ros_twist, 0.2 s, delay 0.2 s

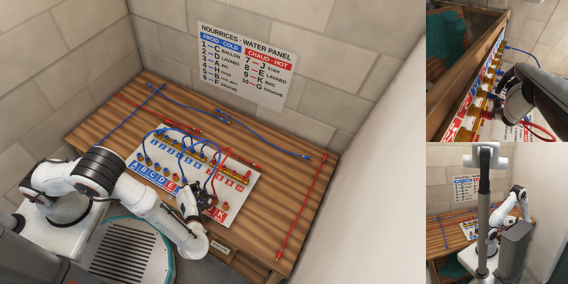R 277 -459 76, 82 -35 -45, 41 91 5, 3, tips 20 49 156, 27 83 158, 9 64 89, -14 61 80, -31 59 73. Base. Camera -221 -623 1124, 58 14 -80, 24 -97 0

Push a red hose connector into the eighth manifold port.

twist: {linear: {x: -0.085, y: 0.046, z: 0.172}, angular: {x: -0.13, y: 0.22, z: 0.33}}
gripper: {position: 0.010}
thumb: {thumb_x: 0.000, thumb_y: 0.000, thumb_z: 0.000}
index: {index_x: 0.000, index_y: 0.000, index_z: 0.000}
middle: {middle_x: -0.005, middle_y: 0.006, middle_z: 0.023}
ring: {ring_x: 0.000, ring_y: -0.006, ring_z: 0.028}
little: {little_x: 0.005, little_y: -0.004, little_z: 0.028}
cmd_vel: {linear: {x: 0.000, y: 0.000}, angular: {z: 0.00}}
